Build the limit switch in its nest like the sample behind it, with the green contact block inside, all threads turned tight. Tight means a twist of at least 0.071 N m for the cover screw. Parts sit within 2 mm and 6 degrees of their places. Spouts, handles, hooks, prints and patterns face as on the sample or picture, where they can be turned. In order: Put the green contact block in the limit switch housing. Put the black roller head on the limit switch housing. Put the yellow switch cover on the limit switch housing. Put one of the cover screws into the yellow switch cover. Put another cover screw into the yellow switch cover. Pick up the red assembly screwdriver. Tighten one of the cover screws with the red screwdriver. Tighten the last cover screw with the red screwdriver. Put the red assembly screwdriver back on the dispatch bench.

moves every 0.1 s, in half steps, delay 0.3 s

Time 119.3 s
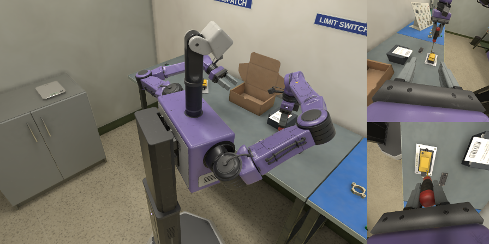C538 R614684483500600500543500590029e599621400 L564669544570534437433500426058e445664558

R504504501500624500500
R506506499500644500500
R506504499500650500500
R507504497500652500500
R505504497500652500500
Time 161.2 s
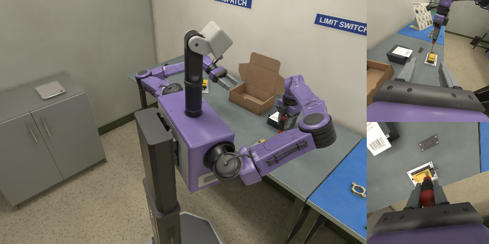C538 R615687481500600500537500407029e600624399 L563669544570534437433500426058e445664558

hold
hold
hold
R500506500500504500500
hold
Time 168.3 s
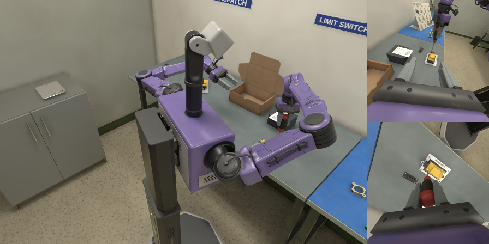C538 R612684482500600500400500508029e600623400 L564669544570534437433500426058e445664558

R436510531502482500500
R463508519502450502500
R482506506500408502500
R496502501500376500500
R502500498500362500500
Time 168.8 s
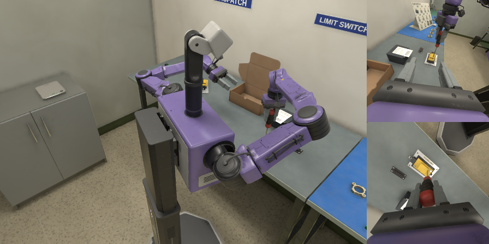C538 R598684490501600500400501498029e597621406 L563669544570534437433500426058e445664558

R502500498500356500500
R504500499500354500500
R504500501500354500500
R504500501500354498500
R502498500500354498500
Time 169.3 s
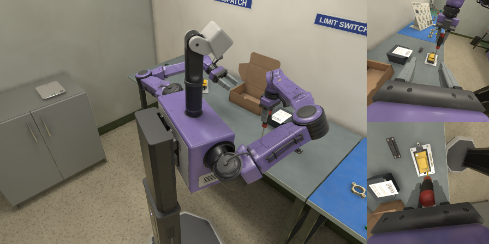C538 R597685490500600500428500431029e597622406 L564669544570534437433500426058e445664558

R502498502500354498500
R502498502500354500500
R502500502500354500500
R500500502500354500500
R500500502500354500500
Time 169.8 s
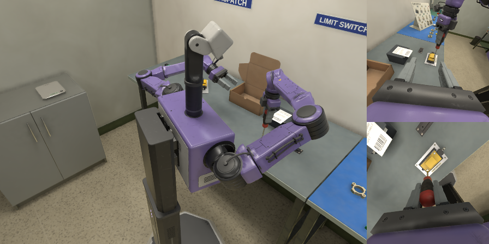C538 R597685490500600500519500402029e597622407 L564669544570534437433500426058e445664558

R500500502500354500500
R500500502500354500500
R498500502500354500500
R498500502500352500500
R496500501500352500500
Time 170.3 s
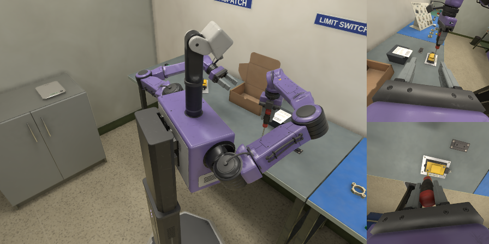C538 R597685491500600500593500462029e597622407 L564669544570534437433500426058e445664558

R496498501500352500500
R496498501500354500500
R498498500500354500500
R498500500500354500500
R498500498500354500500
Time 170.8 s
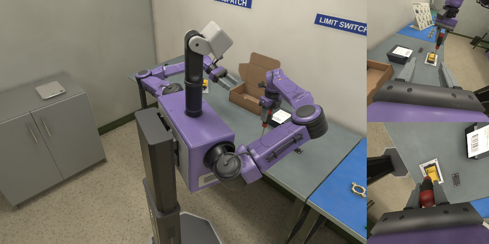C538 R597685491500600500582500558029e597622407 L564669544570534437433500426058e445664558

R497500497500354500500
R497500497500354498500
R498500498500354498500
R498498498500360500500
R500498498500398500500
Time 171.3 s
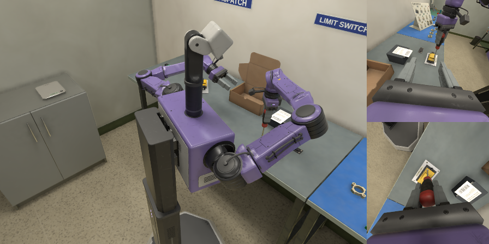C538 R596685491500600500496500600029e597622407 L564669544570534437433500426058e445664558

R500498498500440500500
hold
hold
hold
hold
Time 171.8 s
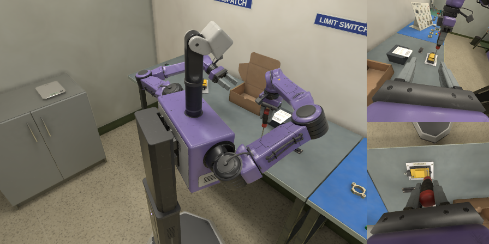C538 R596685491500600500424500565029e597622407 L564669544570534437433500426058e445664558

R500504498
R502508498
R502514498
R500518498500508500500
R500514500500546500500
R500508500500590500500
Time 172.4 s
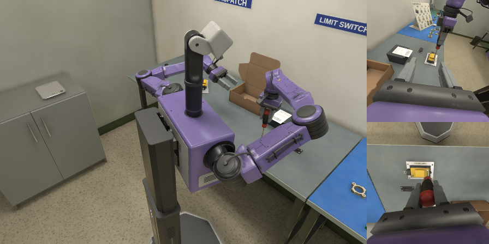C538 R596685491500600500422500562029e597622407 L564669544570534437433500426058e445664558

R500508500500626502500
R502508502500644502500
R502508502500650502500e497498503
R502508500500652502500
R502506500500652500500
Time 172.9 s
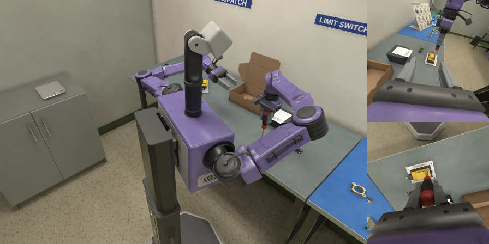C538 R596686491500600501458500591029e598623407 L563669544570534437433500426058e445664558

R502506500500652500500
R502506500500652502500
R504506499500654502500
R502506498500654502500
R502506498500652500500
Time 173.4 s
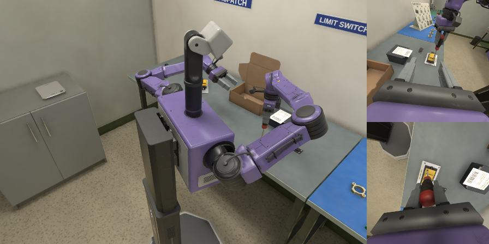C538 R597687491501600500547499588029e597622407 L563669544570534437433500426058e445664558

R502506498500652500500
R502506498500652500500
R503506497500652500500
R501506496500652500500
R501506496500652500500
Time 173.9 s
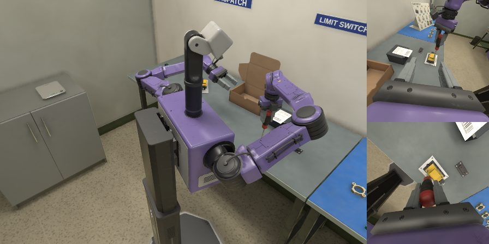C538 R597687491500600500600500505029e598623407 L563669544570534437433500426058e445664558

R500506498500652500500
R500506498500652502500
R500506498500652502500
R498506498500654500500
R498506498500654500500
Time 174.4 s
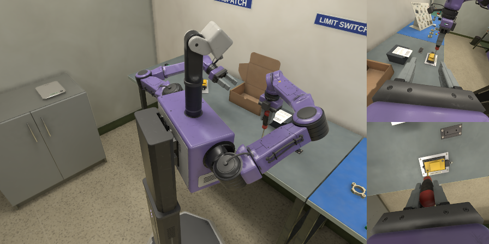C538 R597687490500600500556500417029e598623407 L563669544570534437433500426058e445664558

R498506498500654500500
R498506498500652500500e500500500
R498506500500652502500
R498506500500652502500
R498506500500652502500
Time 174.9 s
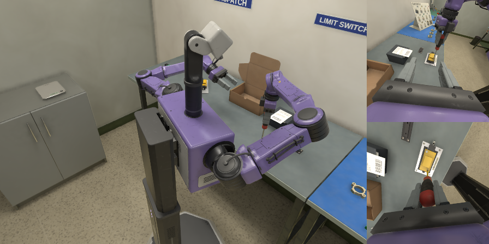C538 R597687490500600500448500415029e599624406 L563669544570534437433500426058e445664558

R498506500500644500500
R500506500500606500500
R500506500498562500500
hold
hold
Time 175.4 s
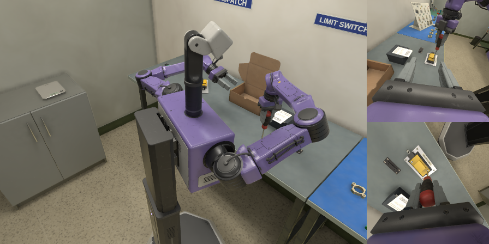C538 R596687490500600501400500499029e599624406 L563669544570534437433500426058e445664558

hold
hold
R500496498
R500488498500492500500
R500486498500454500500
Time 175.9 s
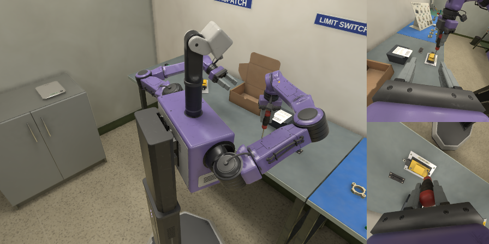C538 R596687490500600500401500517029e599624407 L563669544570534437433500426058e445664558

R502488498500410500500
R500494498500376500500
R502498498500358500500
R502500498500352500500
R504500499500350500500
R502500498500350498500
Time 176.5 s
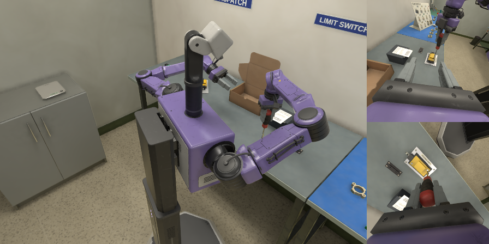C538 R596685490500600500404500471029e598623406 L564669544570534437433500426058e445664558

R502500500500350498500
R502500500500350498500
R502500502498350500500
R502500502498350500500
R502500502500350500500
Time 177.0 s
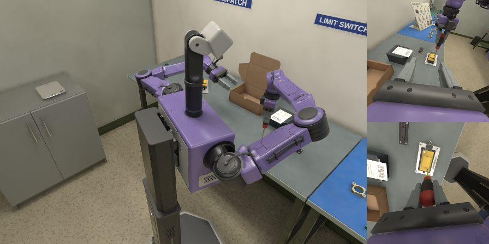C538 R597685490500600500475500403029e598623406 L564669544570534437433500426058e445664558

R502498502500350500500
R502498502500350500500
R500498502500350500500
R498500502500350500500
R498500502500348500500
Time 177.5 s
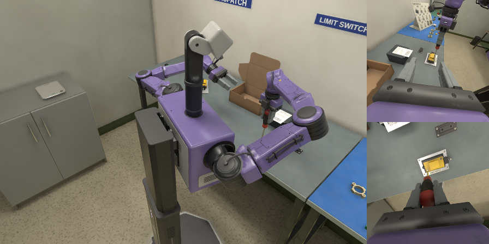C538 R597685490500600500569500428029e598623407 L564669544570534437433500426058e445664558

R498500502500348500500
R498500502500348500500
R498500502500350500500
R496500499500350500500
R496498499500350500500
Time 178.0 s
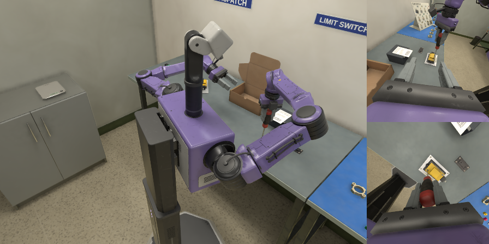C538 R597685491500600500599500512029e597622407 L564669544570534437433500426058e445664558

R496498499500350500500
R498500500500358500500
R498510498500396500500
R500518498500446500500
R500518500500520500500
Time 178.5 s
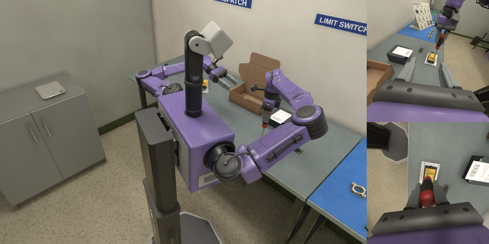C538 R597685491500600500532500595029e597622407 L564669544570534437433500426058e445664558

R502512500500582500500
R502508500500624500500
R504508501500644502500
R504508501500650502500
R504508501500652502500e500500500
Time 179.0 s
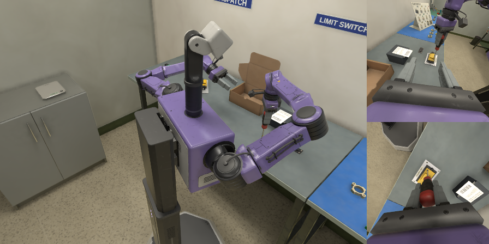C538 R596687491500600500514500599029e598623407 L563669544570534437433500426058e445664558

R502508498500652500500
R502508498500652500500
R502508498500652500500
R502508498500652500500
R502508498500652500500
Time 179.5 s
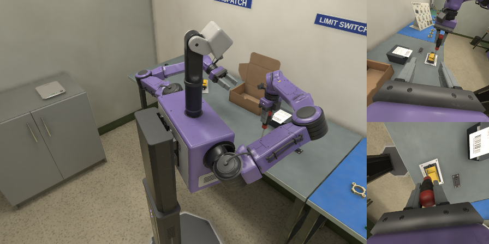C538 R597687491500600500594500533029e598623408 L563669544570534437433500426058e445664558

R501506496500652500500
R501506496500652500500
R501506496500652500500
R500506498500654500500
R500506498500654500500
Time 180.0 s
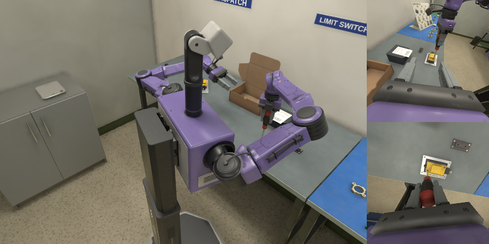C538 R597687490500600500584500445029e598623407 L563669544570534437433500426058e445664558

R500506498500654500500
R500506498500652500500
R500506498500652500500
R498506498500652500500
R498506500500652500500
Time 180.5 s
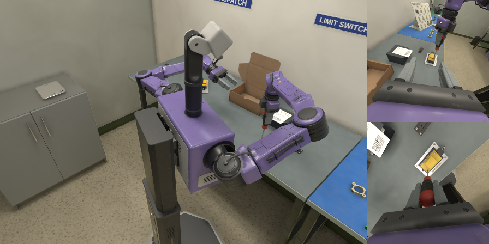C538 R597687490500600500486500401029e599624407 L563669544570534437433500426058e445664558

R498506500500652500500
R498506500500652500500
R500506500500646500500e500502502
R500506500500608502500
R500506500500564502500
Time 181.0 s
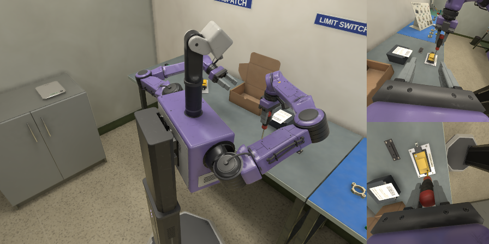C538 R596687490500600500408500460029e599625406 L563669544570534437433500426058e445664558

hold
R500506500
hold
hold
R500496500
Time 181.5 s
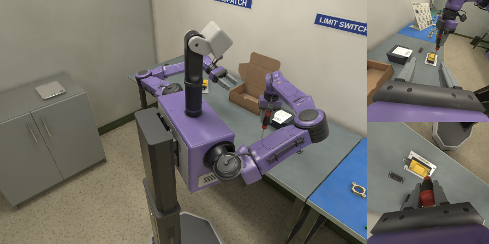C538 R596687490500600500401500516029e599625406 L563669544570534437433500426058e445664558

R500488500500494500500
R500486498500456500500
R500488498500410500500
R502494498500374500500
R502498498500358498500
R504500499500352498500
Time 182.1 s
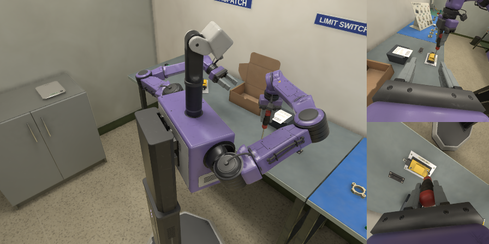C538 R596686490500600500401500512029e599625406 L564669544570534437433500426058e445664558

R502500498500350498500
R502500500500350500500
R502500500500350500500
R502500500500350500500
R502500500500350498500
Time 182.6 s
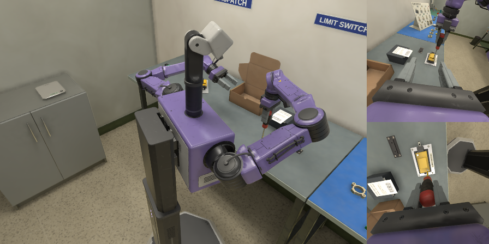C538 R597685490500600500438500421029e598624406 L564669544570534437433500426058e445664558

R502500502500350498500
R502498502500350498500
R500498502500350500500
R500498502500350500500
R500500502500350500500
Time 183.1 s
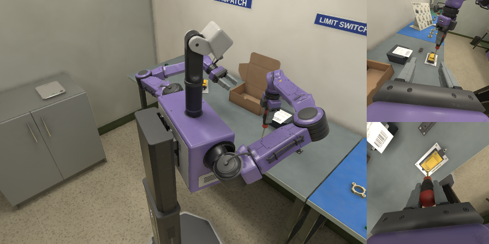C538 R597685490500600500535500406029e598623406 L564669544570534437433500426058e445664558

R500500502500350500500
R500500502500348498500
R498500500500348498500
R498500500500348500500
R498500500500350500500
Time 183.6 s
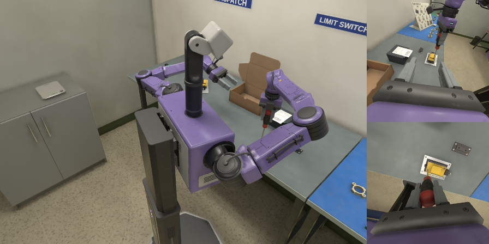C538 R597685491500600500598500481029e598623407 L564669544570534437433500426058e445664558

R498498500500350500500
R498500500500350500500
R496498499500350500500
R496500499498358500500
R498510500500396500500
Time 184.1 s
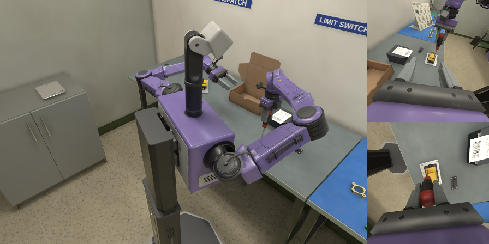C538 R597685491500600500567500574029e598623407 L564669544570534437433500426058e445664558

R500518500500446500500
R500518500500520500500
R502512500500582500500
R502510500500624500500
R502508500500642500500
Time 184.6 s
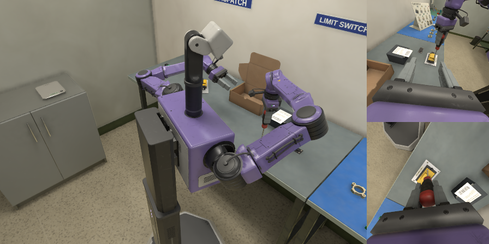C538 R597687491500600500500500600029e598623407 L564669544570534437433500426058e445664558

R504508501500650500500
R504508499500652500500
R504508499500652500500e500500498
R502508498500652500500
R502508498500652500500
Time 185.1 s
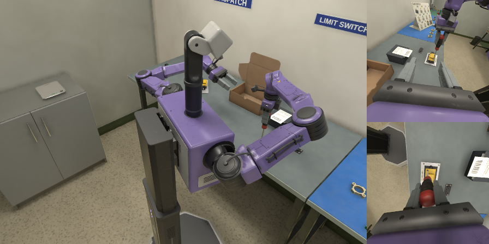C538 R597687491500600500573500568029e598624407 L563669544570534437433500426058e445664558

R502508498500654500500
R502508498500654500500
R502508498500652500500
R503506497500652500500
R501506496500652500500
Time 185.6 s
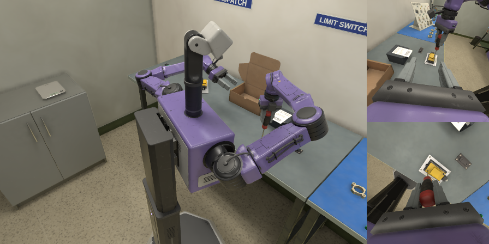C538 R597687491500600500596500473029e598624407 L563669544570534437433500426058e445664558

R501506496500654500500
R500506498500654500500
R500506498500652500500
R500506498500652500500
R500506498500652500500
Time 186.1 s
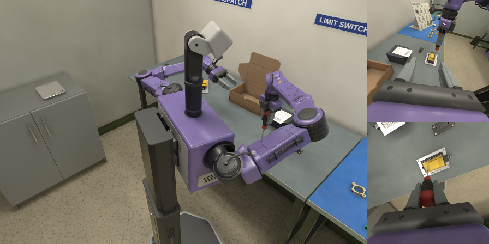C538 R597687490500600500537500407029e599624407 L563669544570534437433500426058e445664558

R500506500500652500500
R500506500500652500500
R498506500500652500500
R498506500500654500500e500500502
R500506500500646500500
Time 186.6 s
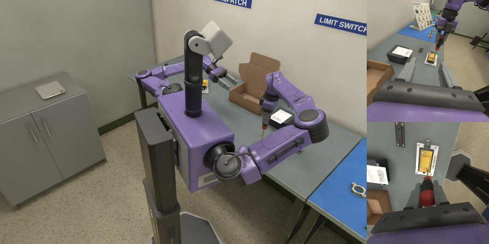C538 R597687490500600500432500427029e599626406 L563669544570534437433500426058e445664558

R500506500500608500500
hold
hold
hold
hold
